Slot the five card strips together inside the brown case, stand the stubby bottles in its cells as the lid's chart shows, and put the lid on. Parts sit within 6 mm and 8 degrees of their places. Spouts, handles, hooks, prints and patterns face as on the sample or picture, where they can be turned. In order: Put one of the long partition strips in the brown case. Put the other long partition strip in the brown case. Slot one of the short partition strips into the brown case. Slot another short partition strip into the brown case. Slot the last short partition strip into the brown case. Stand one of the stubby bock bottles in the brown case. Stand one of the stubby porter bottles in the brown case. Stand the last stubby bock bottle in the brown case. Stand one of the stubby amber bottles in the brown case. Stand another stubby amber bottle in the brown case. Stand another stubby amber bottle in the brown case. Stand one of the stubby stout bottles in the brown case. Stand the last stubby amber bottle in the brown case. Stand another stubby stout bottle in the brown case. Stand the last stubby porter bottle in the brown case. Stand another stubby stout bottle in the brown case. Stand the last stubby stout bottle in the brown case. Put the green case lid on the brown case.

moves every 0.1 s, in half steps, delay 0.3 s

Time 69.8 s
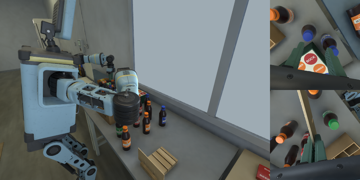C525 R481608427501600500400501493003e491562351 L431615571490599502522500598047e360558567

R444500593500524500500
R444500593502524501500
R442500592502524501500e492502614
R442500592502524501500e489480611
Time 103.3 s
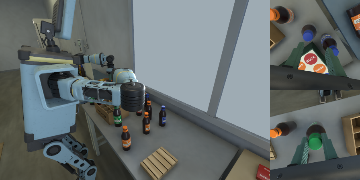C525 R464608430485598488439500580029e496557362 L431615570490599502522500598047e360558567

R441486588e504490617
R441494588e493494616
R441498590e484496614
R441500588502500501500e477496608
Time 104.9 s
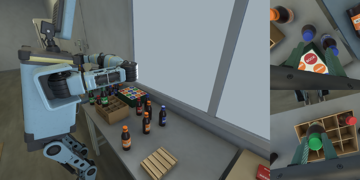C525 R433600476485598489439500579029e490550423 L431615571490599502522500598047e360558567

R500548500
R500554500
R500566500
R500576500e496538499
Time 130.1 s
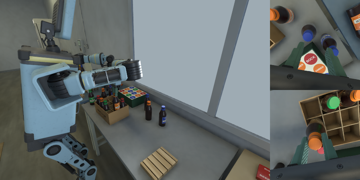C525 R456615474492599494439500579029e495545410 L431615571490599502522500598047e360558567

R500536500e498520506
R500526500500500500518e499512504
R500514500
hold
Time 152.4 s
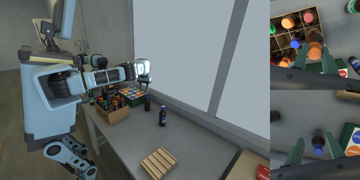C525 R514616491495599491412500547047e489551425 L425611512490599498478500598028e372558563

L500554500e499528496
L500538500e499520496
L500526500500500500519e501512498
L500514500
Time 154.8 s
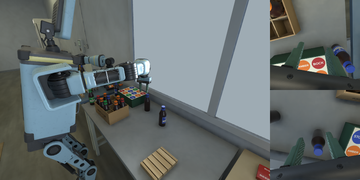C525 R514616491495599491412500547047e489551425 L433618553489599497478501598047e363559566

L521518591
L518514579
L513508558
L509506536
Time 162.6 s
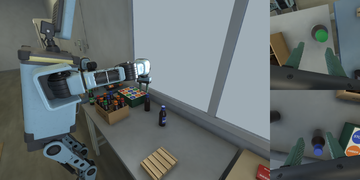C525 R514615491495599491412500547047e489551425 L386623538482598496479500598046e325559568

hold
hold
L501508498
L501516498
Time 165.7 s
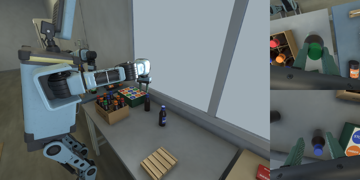C525 R514615491495599491412500547047e489551425 L394596533481598496479500598029e336549569

L592466459e595454472
L592470459e592462465
L592478459e592478461
L592488459e591490456
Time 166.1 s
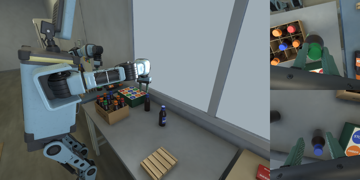C525 R514615491495599491412500547047e489551425 L412586525481598496479500598029e358543567

L587512461e582502458
L580540466498500499500e571516461
L559562474e552530470
L535574487500500500500e531538484
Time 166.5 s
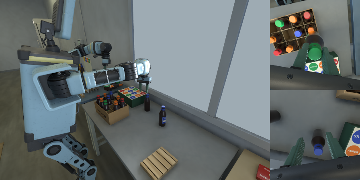C525 R514616491495599491412500547047e489551425 L432582517481598496479500598029e378537558

L516568496e514534493
L504548499e506526500
L502522501e502510501
hold
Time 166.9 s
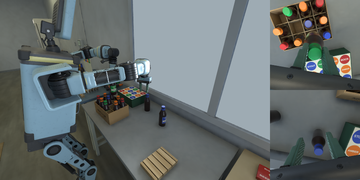C525 R514615491495599491412500547047e489551425 L446593511481598496479500598029e390542552

L498500499
hold
hold
hold
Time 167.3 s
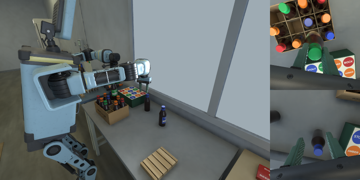C525 R514616491495599491412500547047e489551425 L446601511481598496479500598029e391546552

L502508501
L504522499
L504536499
L502542501
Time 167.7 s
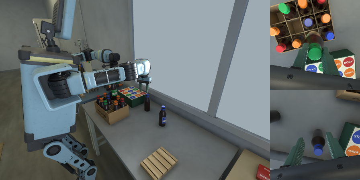C525 R514615491495599491412500547047e489551425 L446601511481598496479500598029e390546552

L500548500
L500554500
L500566500
L502576501e503536495
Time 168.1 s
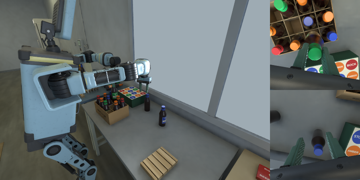C525 R514616491495599491412500547047e489551425 L447610511481598496479500598029e391550552

L500570500e504532493
L501556498e503526495
L500540500e503520497
L500528500500500500518e501514498
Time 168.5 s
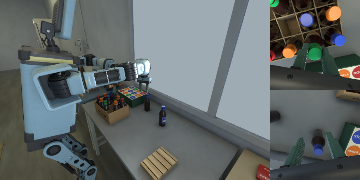C525 R514615491495599491412500547047e489551425 L447625511481598496479500598029e392558551

L500510500
hold
hold
L500500500
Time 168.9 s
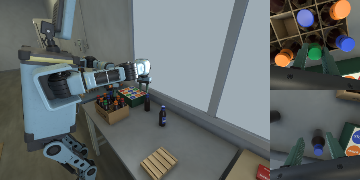C525 R514615491495599491412500547047e489551425 L447633511482598496479500598037e392562550

hold
hold
L500486500
L500472500
L499452502501506498500
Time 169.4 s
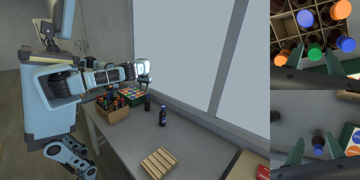C525 R514616491495599491412500547047e489551425 L447633511481598496479500598047e392563550

L499440502501514498500
L502440507501524496500
L503454513501530496540
L505464520502532494540
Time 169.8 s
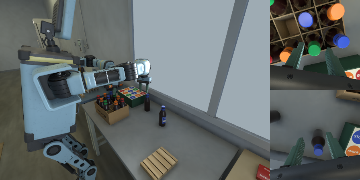C525 R514616491495599491412500547047e489551425 L447626511482598497482500598047e392560551

L506472522500532494540
L507480527499532496540
L508486531499534496532e490486508
L510492534500536494500e487488509
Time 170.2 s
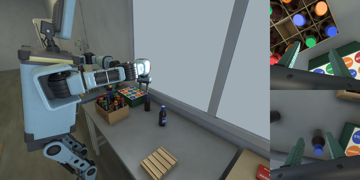C525 R514616491495599491412500547047e489551425 L448616514486599501504500600071e390554552

L509496536500536494500
L508500538500536494500
L509502536498536493500
L511504536497536495500
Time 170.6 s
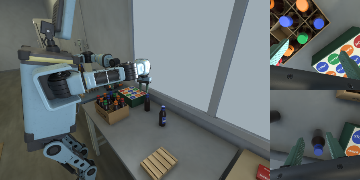C525 R514615491495599491412500547047e489551425 L449613521490599503530500596110e388551554

L510506538497536495500
L510506538497536495500
L510506540497536495500
L508508538497534495500
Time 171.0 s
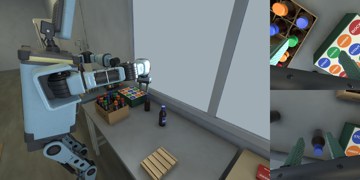C525 R514616491495599491412500547047e489551425 L452614529495600503554500584110e384552556

L509508536497530495500
L507504529499522498500e493498504
L505502520499514498500e495494503
hold
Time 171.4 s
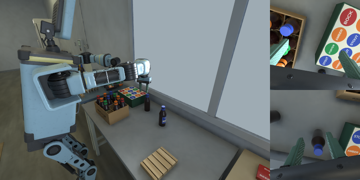C525 R514615491495599491412500547047e489551425 L453616537499600501574500567110e381554558

hold
L500500500
hold
hold
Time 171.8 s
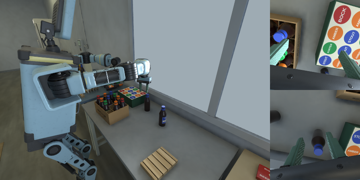C525 R514615491495599491412500547047e489551425 L454616540500600500580500560110e380554559

B505505500
B514513501
B522521502
B526525502
B524524502
B518518501
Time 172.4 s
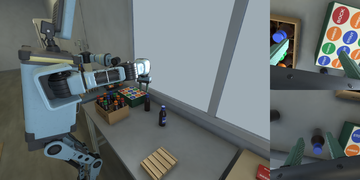C525 R514615493495599491412500547047e490551428 L455615543500600500580499560110e380554562

B509509500
hold
hold
hold
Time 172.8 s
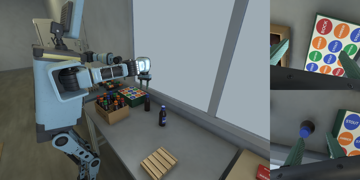C525 R516616510495599490411500546047e492551443 L456617559500600499579500561110e382554576

hold
hold
hold
hold
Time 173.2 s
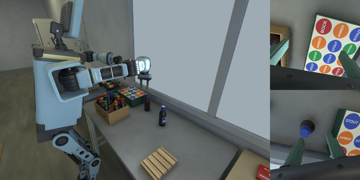C525 R516615509495599491412500547047e492551443 L456616558500600500579500561110e382554577

R506506493
R511516489
R520528480
R525534476
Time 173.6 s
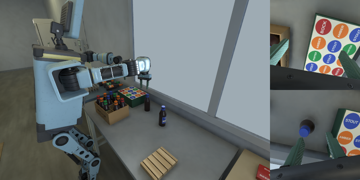C525 R516615510495599491412500547047e492551443 L456616559500600500579500561110e382554577

R525530478
R517518484
R506508493
hold
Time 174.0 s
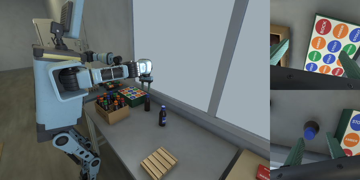C525 R520621506495599491411500547047e493554441 L456616559500600500579500561110e382554577

hold
R500500500
R500502500
R502508501
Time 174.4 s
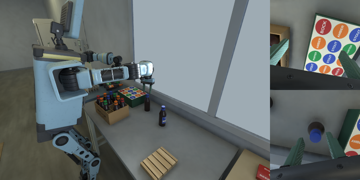C525 R522623504495599491412500547047e494555440 L456616559500600500579500561110e382554577

R501516502
R501530504
R503538505
R502534501
R502522501
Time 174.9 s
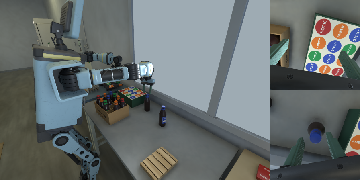C525 R522625504495599491412500547047e493556440 L456616559500600500579500561110e382554577

R500512500
hold
hold
R500498500500500500460
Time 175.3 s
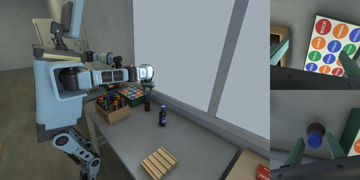C525 R523632505495599491412500547047e492561442 L456616559500600500579500561110e382554577

R500500500500500500460
R500500500500500500460
hold
R500498500
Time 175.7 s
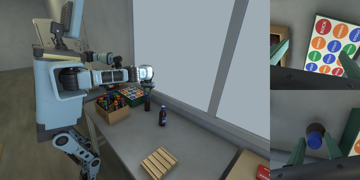C525 R523632505495599491412500547033e492561442 L456616559500600500579500561110e382554577

R500488500
R498472499
R496444501e507462489
R488422497e512450480
R475408493e515444469
